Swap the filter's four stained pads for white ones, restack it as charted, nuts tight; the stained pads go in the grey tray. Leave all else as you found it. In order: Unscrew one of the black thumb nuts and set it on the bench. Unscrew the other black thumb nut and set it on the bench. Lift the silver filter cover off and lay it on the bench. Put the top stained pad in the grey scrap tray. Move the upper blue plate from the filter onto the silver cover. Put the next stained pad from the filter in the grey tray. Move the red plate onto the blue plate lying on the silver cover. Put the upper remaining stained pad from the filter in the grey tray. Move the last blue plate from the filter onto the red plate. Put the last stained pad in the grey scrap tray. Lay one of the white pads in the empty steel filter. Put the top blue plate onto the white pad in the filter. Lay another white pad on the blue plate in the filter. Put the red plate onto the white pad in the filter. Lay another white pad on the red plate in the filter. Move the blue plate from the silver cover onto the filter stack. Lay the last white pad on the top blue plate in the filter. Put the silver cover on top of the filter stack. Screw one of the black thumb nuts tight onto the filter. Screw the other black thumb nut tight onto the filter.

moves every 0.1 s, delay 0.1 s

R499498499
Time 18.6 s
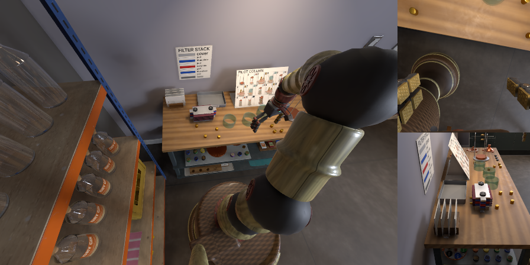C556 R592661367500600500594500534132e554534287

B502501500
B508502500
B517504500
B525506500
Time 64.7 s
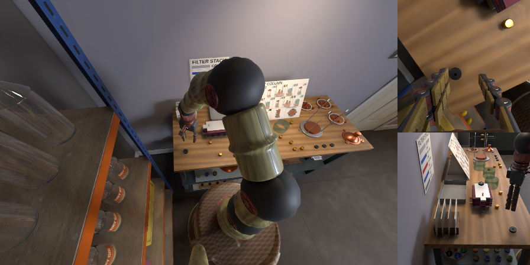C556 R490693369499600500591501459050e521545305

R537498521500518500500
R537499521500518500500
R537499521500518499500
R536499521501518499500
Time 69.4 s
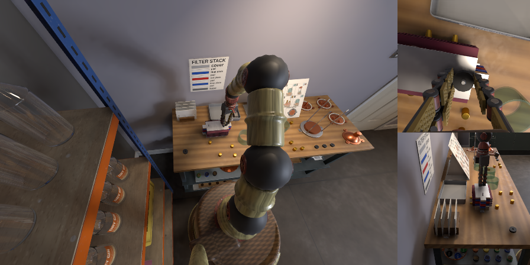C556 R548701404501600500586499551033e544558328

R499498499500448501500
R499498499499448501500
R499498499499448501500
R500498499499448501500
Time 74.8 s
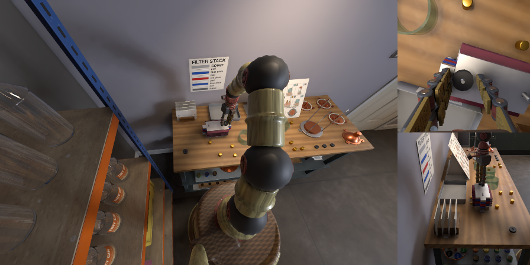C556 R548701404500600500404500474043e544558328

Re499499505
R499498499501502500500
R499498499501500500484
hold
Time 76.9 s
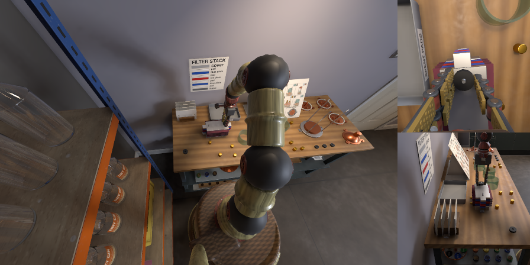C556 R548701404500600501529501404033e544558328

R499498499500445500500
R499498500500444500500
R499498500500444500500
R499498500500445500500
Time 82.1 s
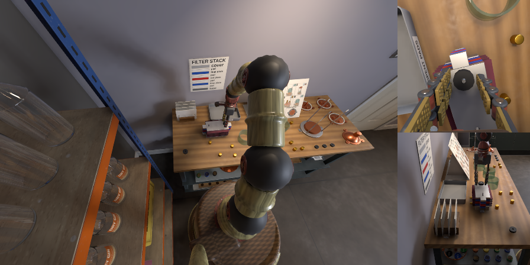C556 R548701404499600500472500404043e544558328

R499499499500555499500
R499498499500555500500
R500498498500555500500
R500498498500552499500
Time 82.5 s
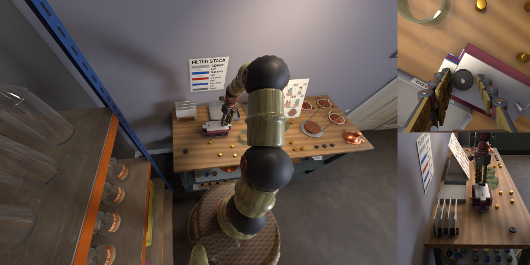C556 R548701404499600500410499456043e544558328

R500498499500532499500
R499498499501511500500
hold
R500498498500500500484
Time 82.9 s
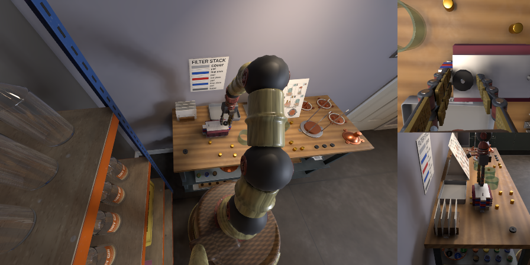C556 R548701404500600500401500484043e544558328

R500498499
hold
hold
hold
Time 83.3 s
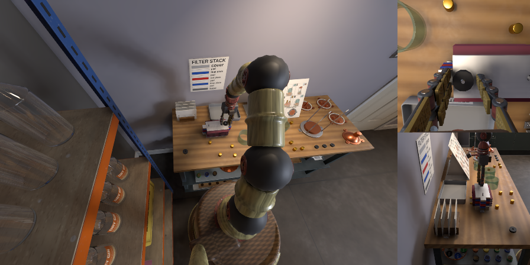C556 R548701404500600500401500484041e544558328

hold
hold
hold
hold
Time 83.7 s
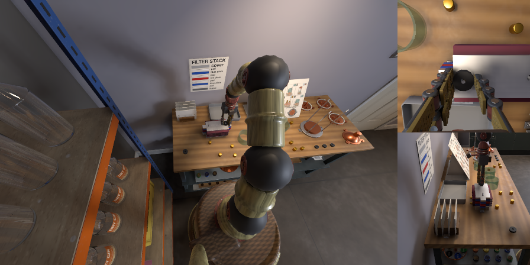C556 R548701404500600500401500483034e544558328

R499498498500500500492
R499498498500496500500
R499498498500477500500
R499498498500456500500
R499498499500447500500
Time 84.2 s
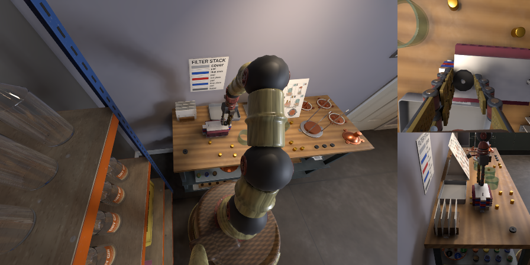C556 R548701404500600500408500461034e544558328

R499498499500445500500
R499498499500445501500
R499498499500445501500
R499498499500444501500
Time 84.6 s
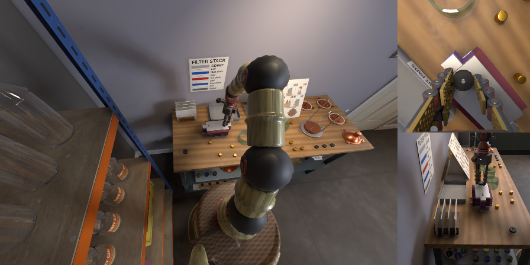C556 R548701404500600500467500406033e544558328

R499498499500444501500
R499498499500445501500
R499498500500445501500
R499498500500445501500
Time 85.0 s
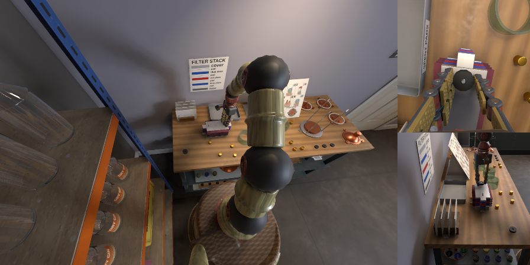C556 R548701404500600500548500412033e544558328

R498498500500445500500
R498498500500445500500
R498498500500445501500
R498498500500444501500
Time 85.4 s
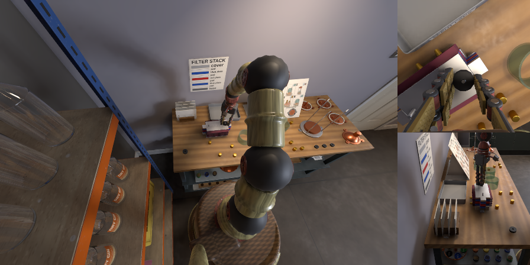C556 R548701404500600500597500476033e544558328

R498498499501444501500
R498498499501445501500
R498498499500445501500
R498498499500445501500
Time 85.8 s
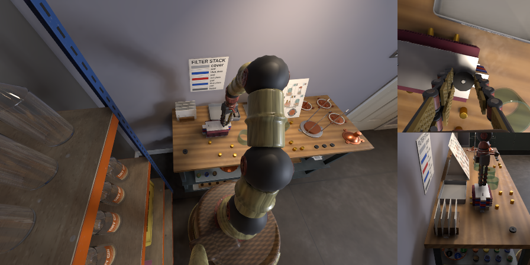C556 R548701404501600500583499556033e544558328

R498498499500445501500
R498498499500445501500
R498498499500444501500
R498498498499444501500
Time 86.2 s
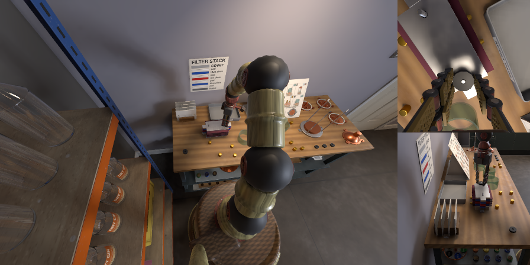C556 R548701404500600501515499599033e544558327

R498498498499445501500
R498498498500445501500
R498498498500445501500
R498498498500445500500
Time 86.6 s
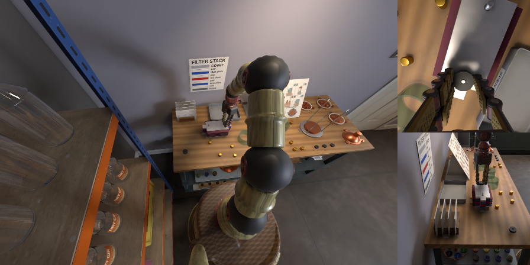C556 R548701404500600500437500577033e544558327

R498498498500448500510
R499498498500468501500
R499498498500489501500
hold
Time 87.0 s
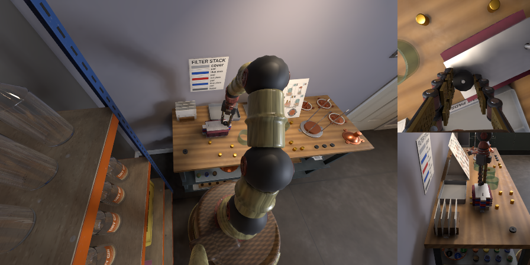C556 R548701404500600500404500528033e544558327

R499498499500500500500
hold
hold
hold
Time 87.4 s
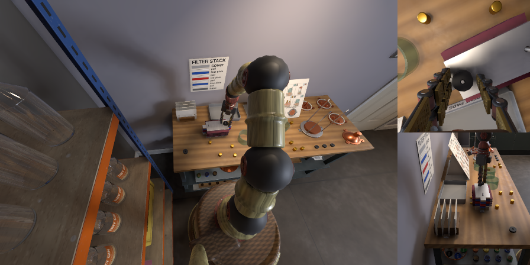C556 R548701404500600500404500528044e544558327

R500498498500523500500
R499498498500546500500
R499498499500555500500
R500498499500555500500
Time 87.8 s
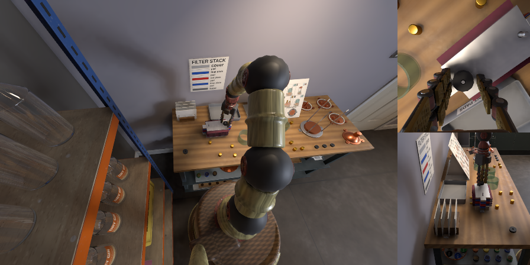C556 R548700404500600500425500566044e544558327

R500499499500555499500
R500499499500556499500
R499498499500556500500
R499498498500555500500
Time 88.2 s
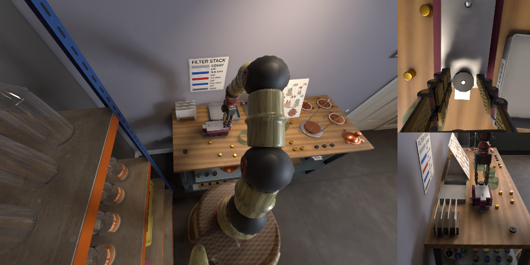C556 R548701404500600500499500600044e544558327

R500498498500555500500
R500498499500555500500
R500498499500555500500
R500499499500555499500
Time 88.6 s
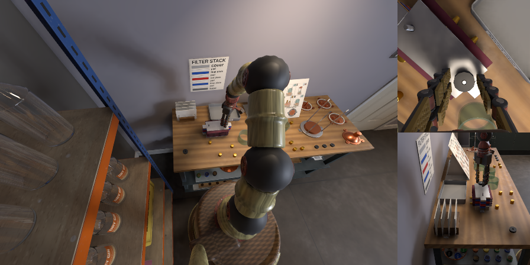C556 R548700404500600500573500568044e544558327

R499499499500555499500
R499498499500555500500
R500498498500555500500
R500498498500556500500
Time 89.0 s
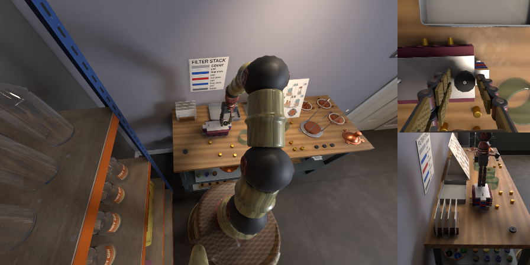C556 R548701404500600500600500492044e544558327

R499498499500556500500
R499498499500555500500
R500498499500555500500
R500498498500555500500
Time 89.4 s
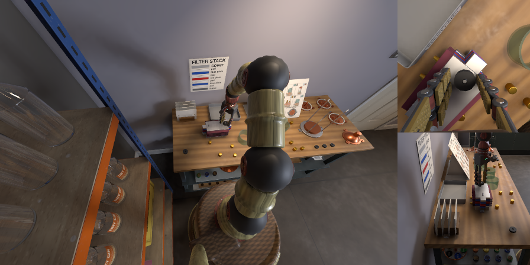C556 R548701404500600500561500421044e544558327

R500498498500555500500
R499499499500555499500
R499499499500555499500
R499498499500555500500
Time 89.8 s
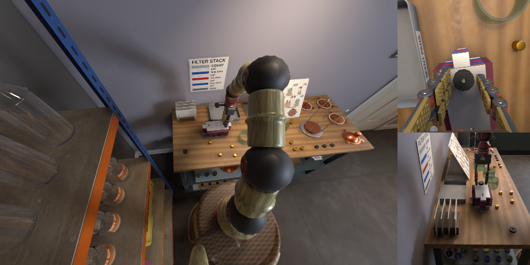C556 R548701404500600500482500402044e544558328

R500498498500555500500
R500498499500555500500
R500498499500556499500
R500498499500552499500
